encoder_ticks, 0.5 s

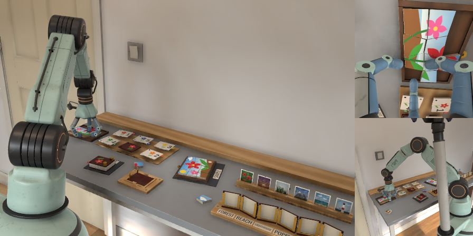R joints -31 32 94 -7 45 62, 433 276 815, 0 1 -100, 89 -45 -1, 46, tips 0 -31 134, 27 16 133, -26 15 132. Torso joints 182. Base. Camera -587 -695 1427, 83 43 -36, 47 -88 3
1696,2410,3118,1968,2560,2756,46,0,-31,134,27,16,133,-26,15,132,182,0,0,2048

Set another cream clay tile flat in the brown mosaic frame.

1697,2388,3119,1971,2580,2749,47,0,-32,133,27,17,133,-27,16,133,182,0,0,2048
